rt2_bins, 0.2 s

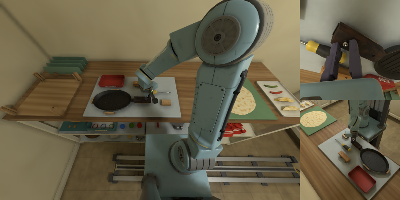R 370 209 75, 0 0 -100, -71 71 0, 18. Camera 11 185 590, 55 1 -83, 1 -100 0

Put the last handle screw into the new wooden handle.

0 130 129 128 128 128 41 193
